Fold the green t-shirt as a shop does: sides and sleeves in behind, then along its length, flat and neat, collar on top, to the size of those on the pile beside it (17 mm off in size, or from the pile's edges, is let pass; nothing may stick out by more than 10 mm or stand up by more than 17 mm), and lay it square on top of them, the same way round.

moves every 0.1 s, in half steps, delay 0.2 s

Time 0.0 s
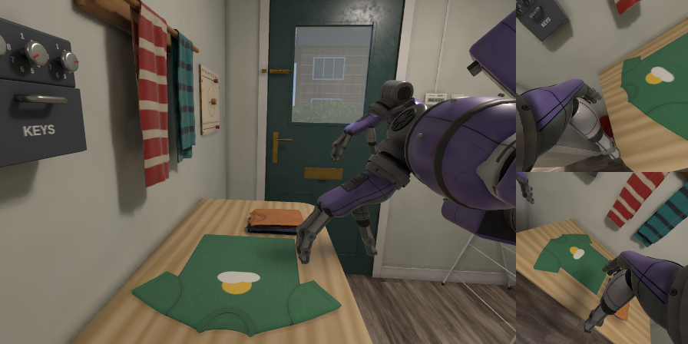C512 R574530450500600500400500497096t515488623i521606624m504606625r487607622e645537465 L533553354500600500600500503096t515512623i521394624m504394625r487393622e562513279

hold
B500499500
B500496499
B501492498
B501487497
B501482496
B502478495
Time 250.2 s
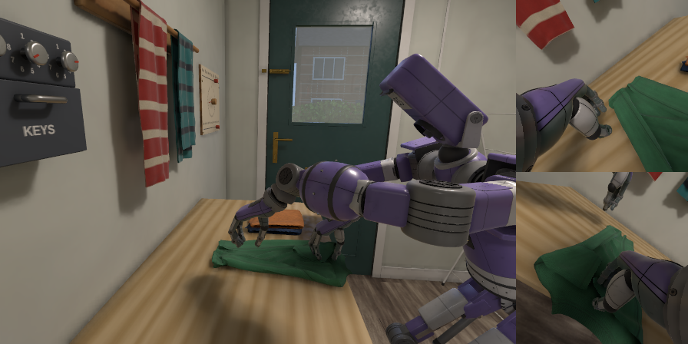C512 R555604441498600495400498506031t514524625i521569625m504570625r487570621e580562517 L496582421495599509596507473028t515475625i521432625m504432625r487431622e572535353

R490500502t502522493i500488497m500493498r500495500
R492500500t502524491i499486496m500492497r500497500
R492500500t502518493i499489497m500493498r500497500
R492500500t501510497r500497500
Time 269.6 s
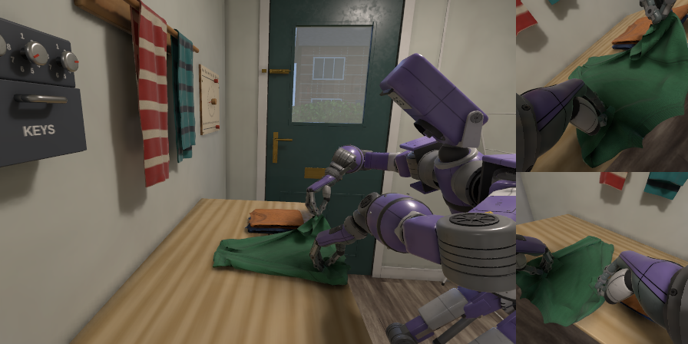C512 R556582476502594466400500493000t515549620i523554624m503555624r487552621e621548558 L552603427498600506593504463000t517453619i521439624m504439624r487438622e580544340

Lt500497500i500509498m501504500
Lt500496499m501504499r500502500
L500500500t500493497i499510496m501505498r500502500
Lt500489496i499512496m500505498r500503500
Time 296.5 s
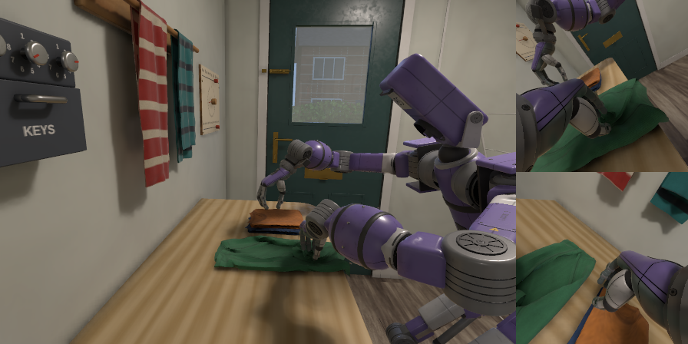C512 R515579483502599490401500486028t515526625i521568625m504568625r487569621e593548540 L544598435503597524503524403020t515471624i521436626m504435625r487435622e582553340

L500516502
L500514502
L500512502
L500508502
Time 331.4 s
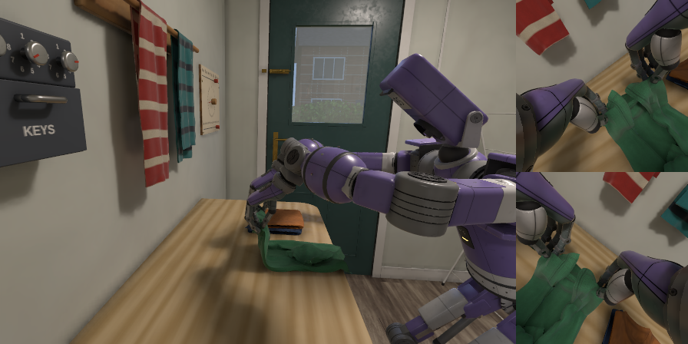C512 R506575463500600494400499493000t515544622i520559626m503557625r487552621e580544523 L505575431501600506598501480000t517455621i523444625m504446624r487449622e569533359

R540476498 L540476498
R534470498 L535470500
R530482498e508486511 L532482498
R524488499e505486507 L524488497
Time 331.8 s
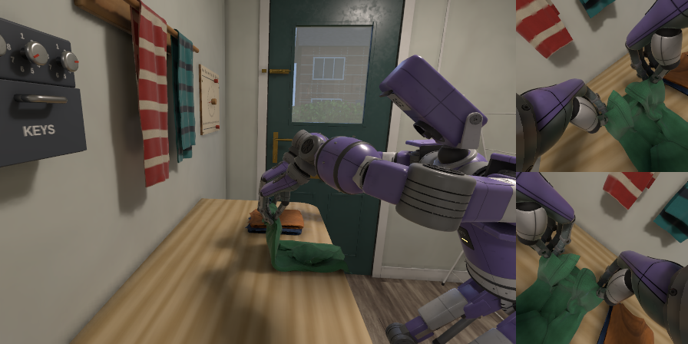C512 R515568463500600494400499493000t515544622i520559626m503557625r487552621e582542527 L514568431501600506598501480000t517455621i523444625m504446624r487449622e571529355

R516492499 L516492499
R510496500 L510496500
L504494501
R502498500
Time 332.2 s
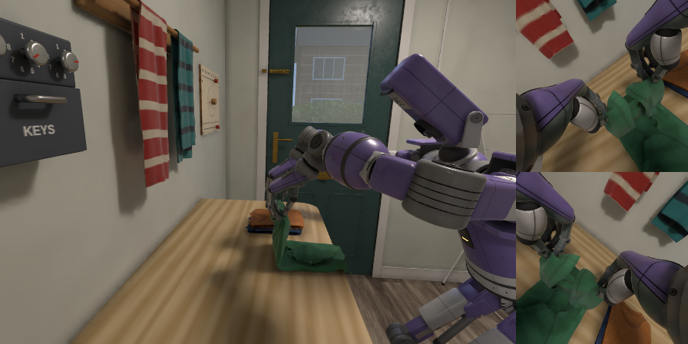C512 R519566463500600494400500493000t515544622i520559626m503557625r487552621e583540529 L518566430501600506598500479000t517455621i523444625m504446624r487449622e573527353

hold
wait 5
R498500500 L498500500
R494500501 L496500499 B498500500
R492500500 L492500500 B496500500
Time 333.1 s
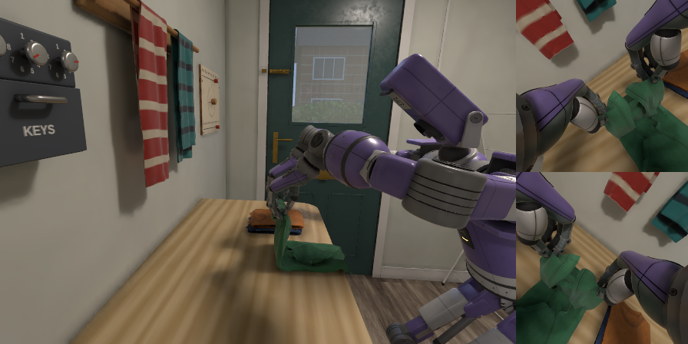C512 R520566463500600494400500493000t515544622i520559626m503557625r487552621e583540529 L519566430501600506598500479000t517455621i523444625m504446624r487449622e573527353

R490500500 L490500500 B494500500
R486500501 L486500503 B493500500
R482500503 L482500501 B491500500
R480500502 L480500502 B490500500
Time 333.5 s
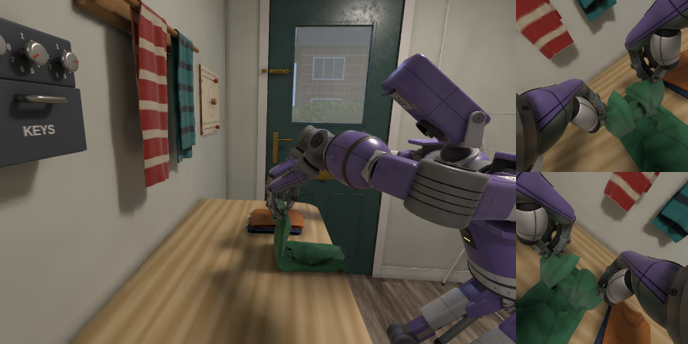C512 R520566463501600494400500493000t515544622i520559626m503557625r487552621e584540528 L519566430501600506598500479000t517455621i523444625m504446624r487449622e574527354

R480498500 L480498502 B489500500
R476498501 L476498501 B488500500
R472500503 L472500501 B486500500
R472500503 L472500501 B485500500
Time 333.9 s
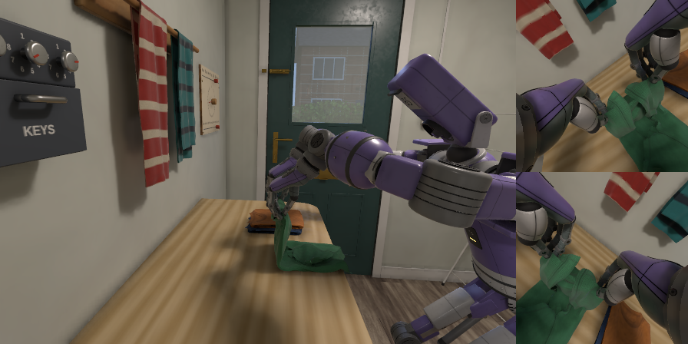C512 R520566463501600494400500493000t515544622i520559626m503557625r487552621e587540526 L519566430501600506598500479000t517455621i523444625m504446624r487449622e577527355

R470500502 L470500504 B484500500
R468500502 L468500502 B484500500
R466500502 L466502502 B484500499
R468500502 L468500502 B484500499
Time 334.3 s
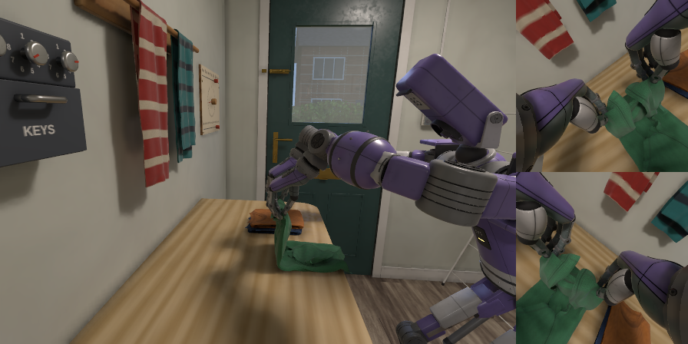C512 R520566463501600494400500493000t515544622i520559626m503557625r487552621e591540522 L519566431501600506598500479000t517455621i523444625m504446624r487449622e581528358

R466500502 L468500502 B483500500
R466500502 L466500502 B482500500
R468500502500500502500 L466500502 B483500500
R468500502 L468500502e494496522 B483500500
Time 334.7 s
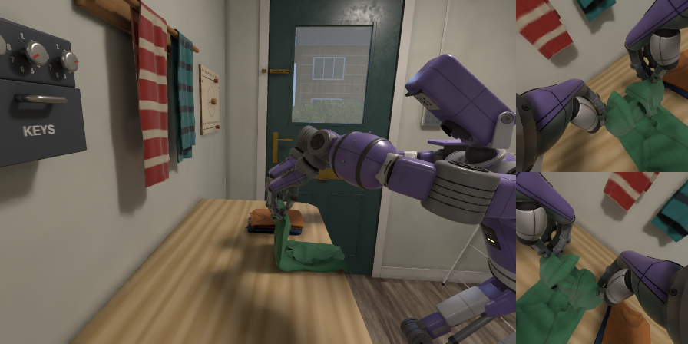C512 R519566463501600494400500493000t515544622i520559626m503557625r487552621e596539518 L519566431502600506598500479000t517455621i523444625m504446624r487449622e586529362

R468500502 L468500502 B484500500
R470500502 L470500502 B485500500
R472500501 L472500501 B486500500
R472500501 L472500501 B486500500
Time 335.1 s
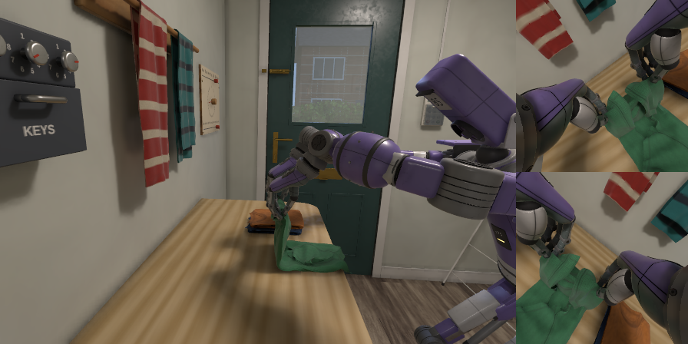C512 R520566463501600494400500493000t515544622i520559626m503557625r487552621e601539513 L519566431502600506598500479000t517455621i523444625m504446624r487449622e592528367

R476498501 L476500503 B487500500
R478498502 L478500502 B489500500
R480500502 L480500502 B490500500
R482502501 L482500501 B492500500
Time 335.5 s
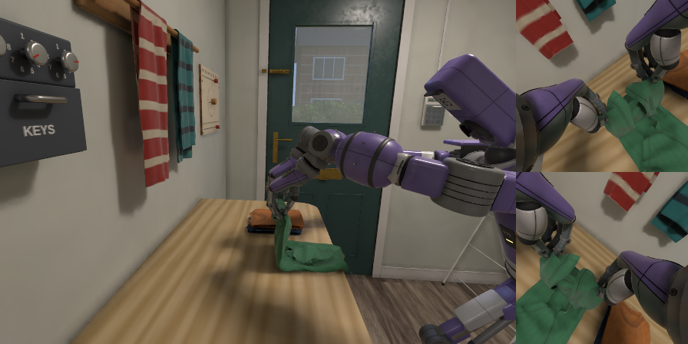C512 R520566463500600494400500493000t515544622i520559626m503557625r487552621e605538507 L519566431501600506598500479000t517455621i523444625m504446624r487449622e597529372

R486502501 L486500501 B493500500
R490500502 L490500502 B494500500
R492500502 L492502502 B496500500
R496500499
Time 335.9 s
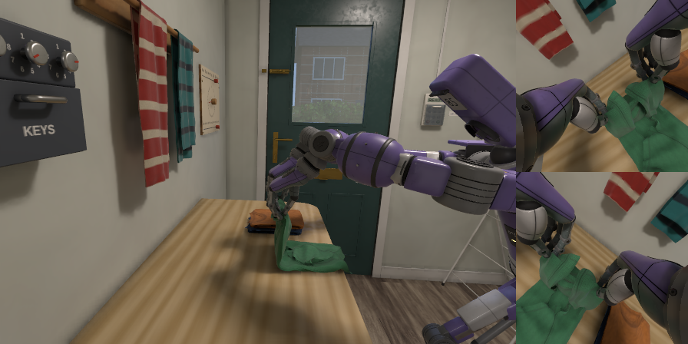C512 R520566463500600494400500493000t515544622i520559626m503557625r487552621e608537503 L519566431501600506598500479000t517455621i523444625m504446624r487449622e600529375

hold
R498502500 L498500500
hold
hold
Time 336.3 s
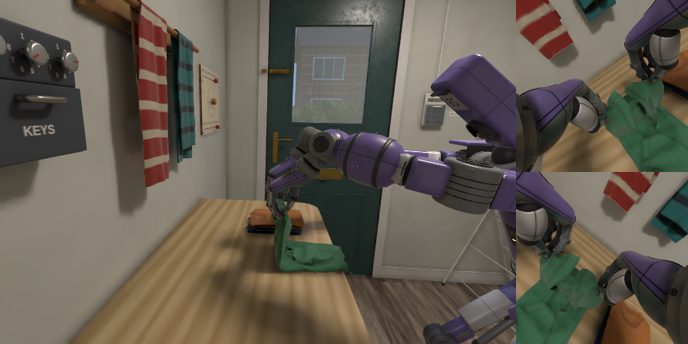C512 R520566463500600494400500493000t515544622i520559626m503557625r487552621e608536502 L519566431501600506598500479000t517455621i523444625m504446624r487449622e600529376

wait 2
R502502500 L502502500
R506504499 L506504499
R512508500 L512508498
R516510499500500502500 L516510497500500502500
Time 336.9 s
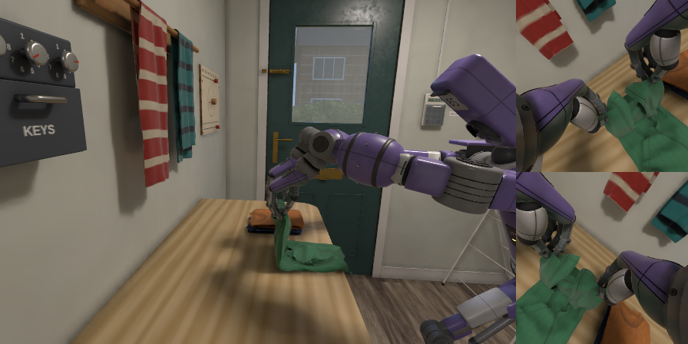C512 R520566463500600494400500493000t515544622i520559626m503557625r487552621e608537502 L519566431501600506598500479000t517455621i523444625m504446624r487449622e600529376

R520514498 L520514498
R526518497498500502500 L526518497500500502500
R532524498498500502500 L532524496500500502500
R534524498 L534526496501500504500
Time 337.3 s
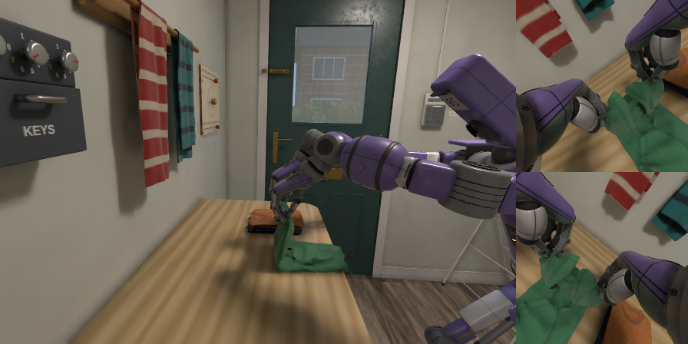C512 R523568463499600494400499493000t515544622i520559626m503557625r487552621e610539506 L522568430500600506598501479000t517455621i523444625m504446624r487449622e601531372

R536528497500498502500 L536528497
R540530496501498504500 L540530496502500502500
R542534496 L540534496501500504500
R540534496498500502500 L540534496501500504500e512510467
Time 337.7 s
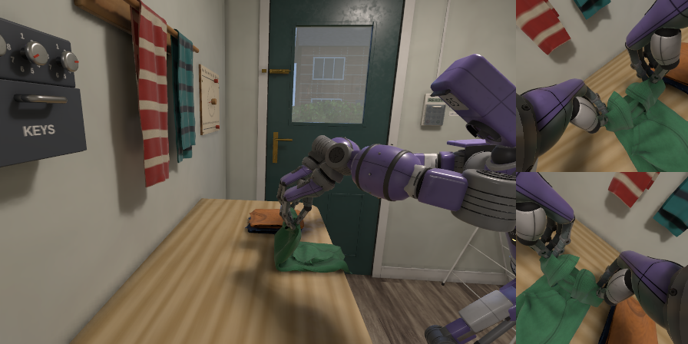C512 R530573462497600494400496493000t515544622i520559626m503557625r487552621e612544514 L529573430497600507598504479000t517455621i523444625m504446624r487449622e603533364

R540536496498500502500 L540534496
R540536498499500504500 L540536496500500502500
R536536499 L538538497501500504500
R534534498500500502500 L534532498
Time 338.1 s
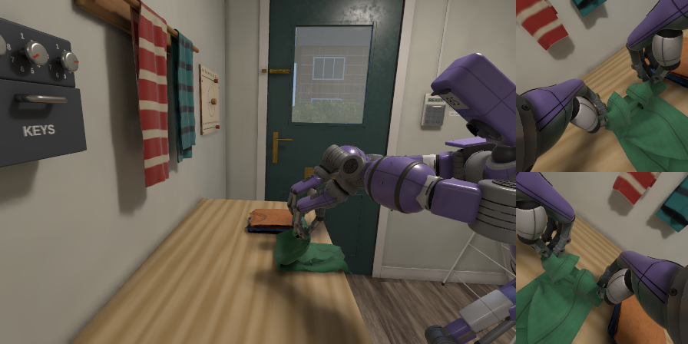C512 R538580461494600493401493492000t515544622i520559626m503557625r487552621e617549521 L537580429495600507598507480000t517455621i523444625m504446624r487449622e605536356

R532530496500500502500 L532530498500500502500
R526526499e512508518 L526526499
R522522500500500502500 L522524498500500502500e506508487
R518518499 L518518499
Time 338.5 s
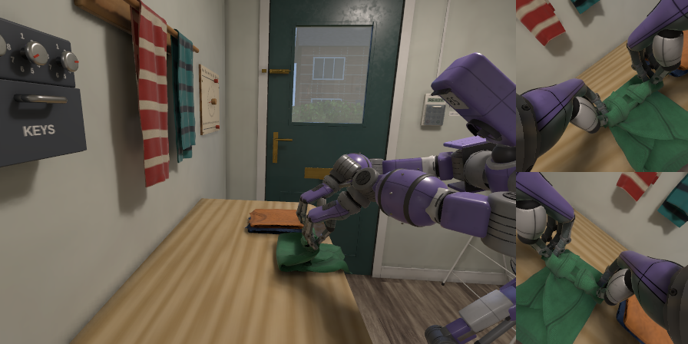C512 R546587461492599493401491492000t515544622i520559626m503557625r487552621e620554525 L545587428492599508597509480000t517455621i523444625m504446624r487449622e607540352

R514512497 L512510500
R508510498 L508510498
hold
hold
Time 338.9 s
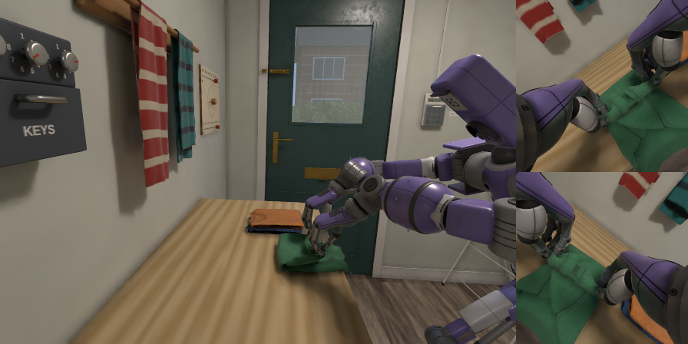C512 R550591461490599494401490492000t515544622i520559626m503557625r487552621e622555527 L549591428491599508597510480000t517455621i523444625m504446624r487449622e608542350

L500500500
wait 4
L500498500
hold
L500498500500500502500
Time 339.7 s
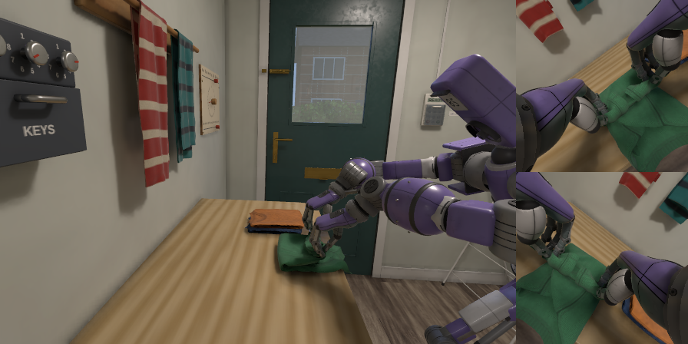C512 R550592460491599493401490492000t515544622i520559626m503557625r487552621e622556527 L549592428492599508597510480000t517455621i523444625m504446624r487449622e608542350

hold
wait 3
R502502502 L502502500
R506504501 L506504501
R512510500 L510508500
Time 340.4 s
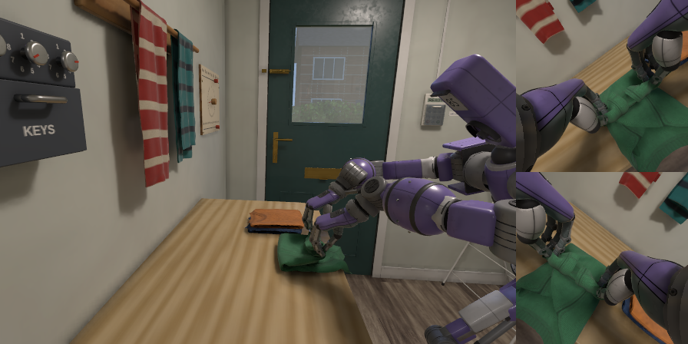C512 R550592460491599493401490492000t515544622i520559626m503557625r487552621e622556527 L549591428491599508597511480000t517455621i523444625m504446624r487449622e608542349

R516514499 L512510500
R518516501 L514514497
R520516500 L514514497
R520518498 L514514499
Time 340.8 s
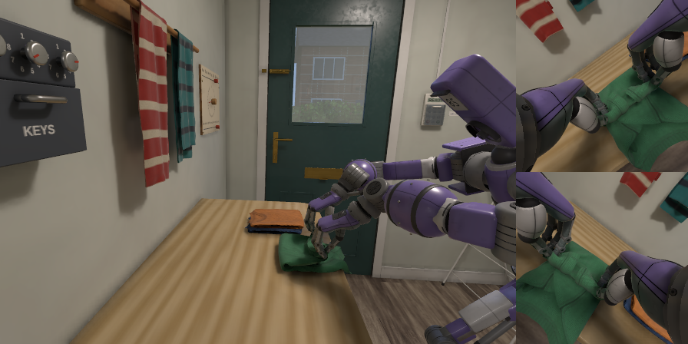C512 R552594460491599494401490492000t515544622i520559626m503557625r487552621e623557528 L551593428491599508597511480000t517455621i523444625m504446624r487449622e609543349

R518516499 L514512499
R514512499 L510510498
R508506500 L506506499m500506498
Rt502515494i500486495m501494498r500502500 Lt501487495i497512496m500504499r500498500
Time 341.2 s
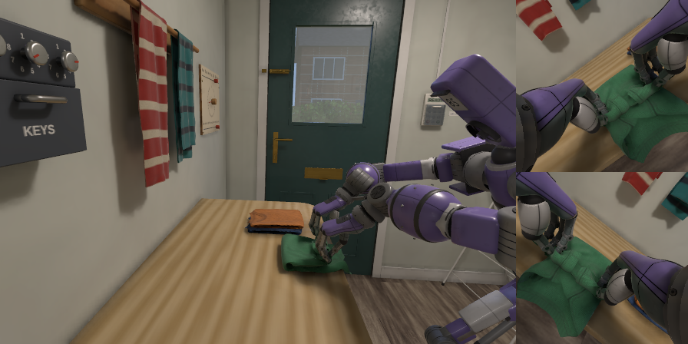C512 R556597460491599493401490492000t515544622i520559626m503557625r487552621e625559530 L554596428491599508597511480000t517455621i523444625m504446624r487449622e609545348

R500502500t501501500i501495498m501499500r500506500 Lt499500500i498503498m500498500r500494500
Rt500490502i501502499m501504500r500508500 L498500498t498511503i499496500m500493501r500493499
R498500500t499490502i500501499m501502500 L496500499i499498500m500496501r500494500
R496500501t499485502i500507500m500507500r500508500 L496500501t499516502i499492501m500492501r500491500
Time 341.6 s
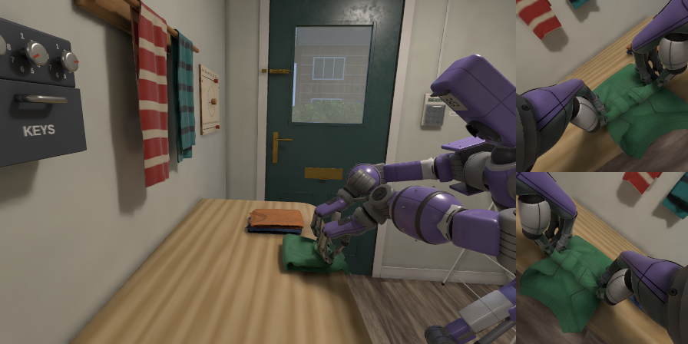C512 R557598460491599493401490492000t516543622i521559626m503558625r487554621e626559530 L554597428491599508597511480000t516455622i521443625m504445624r487446622e610545347

R494500499t500494501i500503501m500503500r500504500 L496500503t500506500i500497500m500497500r500496500
Rt500493500i500506500m500506500r500507500 L496500501t500507500i500493500m500493500r500493500
R496498501t500499500i500502500m500502500r500503500 Lt500501500i500498500m500498500r500498500
Rt500494500i500507500m500506500r500507500 L496500501t500506500i500493500m500494500r500493500
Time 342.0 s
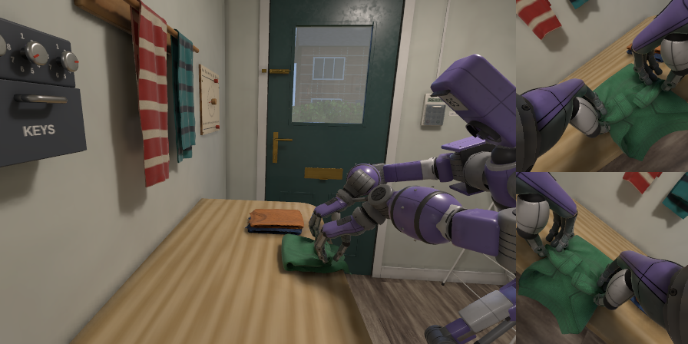C512 R557598460491599493401490492019t515530625i521563625m504563625r487563621e625560530 L554597428491599508597511480018t515470624i521437625m504437625r487437622e609545348

R496500501t500498500i500502500m500502500r500502500 Lt500502500i500498500m500498500r500497500
R496500501t500493500i500507500m500507500r500506500 L496500501t500507500i500493500m500493500r500493500
R496500501t500498500i500502500m500502500r500501500 L496498501t500502500i500498500m500498500r500498500
R496500499498500502500t500493500i500506500m500507500r500506500 L496498501t500507500i500493500m500493500r500494500
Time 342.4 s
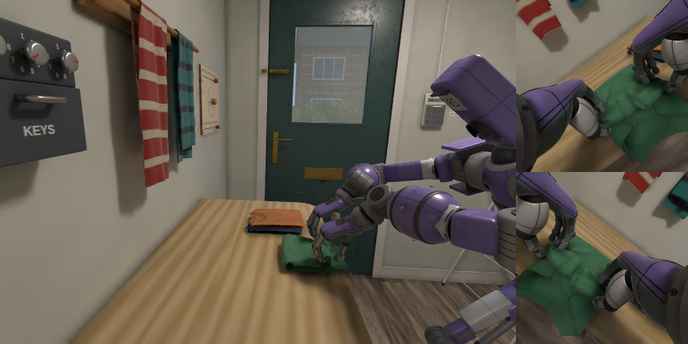C512 R556598460491599494401490492028t515525624i521569625m504568625r487569621e625559530 L553597428491599508597511480027t515474624i521432625m504432625r487431622e609545348

Ri500505500r500505500 L496500501r500495500
R498500500500500500500
L500500500
Lt501501500
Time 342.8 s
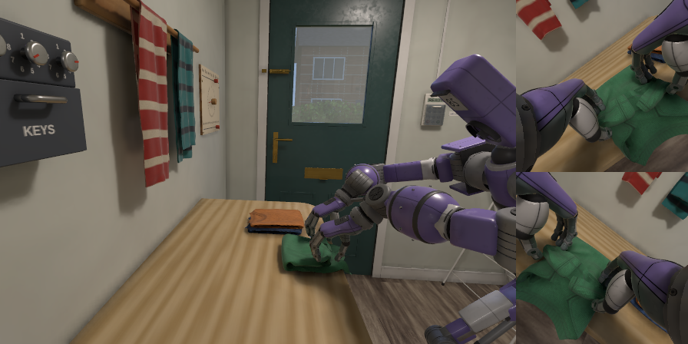C512 R555598460490599493401489492041t515519624i521574625m504575625r487575621e625560530 L552596428491599508597511480040t514480624i521425625m504425625r487425622e609545348

hold
hold
hold
hold
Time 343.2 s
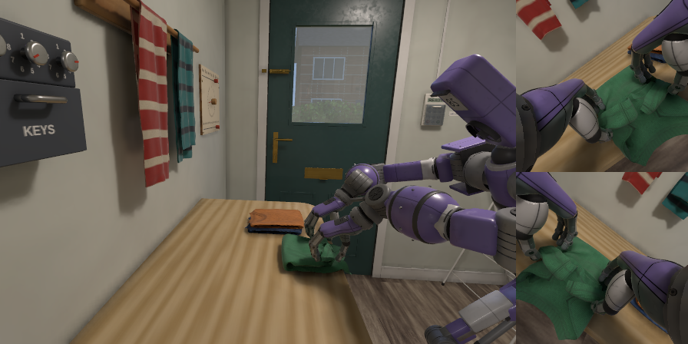C512 R555598460490599493401490492044t515518624i521576625m504576625r487576621e625560530 L552596428491599508597511480043t515482624i521424625m504424625r487423622e609545348

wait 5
Rt500497500i500502500m500503500r500503500 L500500500500502498500t500503500i500497500m500497500r500497500
R498498498500498498500t500498500m500502500r500502500 L498498502
R495496497501494496500t500495500i500505500m500505500r500505500 L494496503497506496500t500505500i500495500m500495500r500495500
R493494497503490495500t501498500i500502500m500502500r500502500 L495494505497508496500t500502500i500498500m500498500r500498500
R491494496503488493500t501495500i500504500m500504500r500505500 L493494505497512494500t500504500i500496500m500496500r500496500
R491494494502486491500i500503500m500503500 L493494507497514493500e495482507
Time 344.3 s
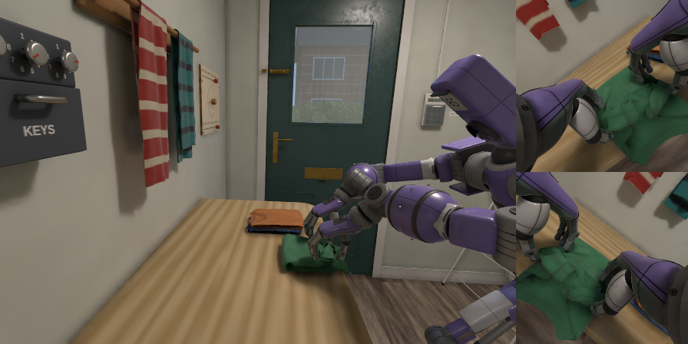C512 R555598460492599493401491490049t514515624i521579625m504579625r487579621e625559529 L552596428492599508597509477050t515485624i521421625m504421625r487420622e609545349

R488494492502484491500t500497500 L491492508496516491500t500503500
R488492492504482491500 L491492508494518491500
R489494494504482491500 L494494509494518491500
R490496492504482489500 L494494509494518491500
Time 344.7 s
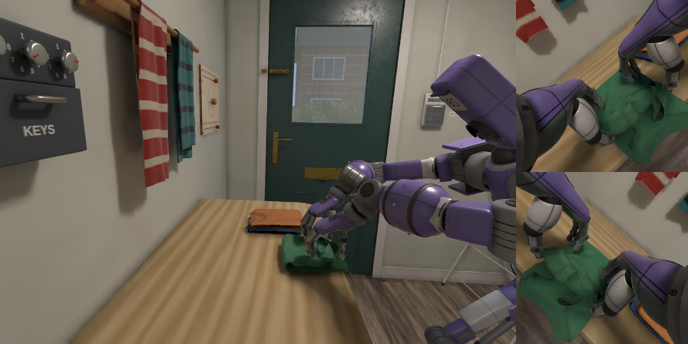C512 R553596459498600495402497480057t515511624i521583625m504583625r487584621e622557527 L550595429498600505595504468057t515489624i521417625m504417625r487416622e608541351

R491496494504484489500 L493496507496516491500
R493496493502486491500e487486484 L495498507496514491500
R497498494503490493500e492488491 L497498507497512493500
R497500496501492496500 L499498504497508496500
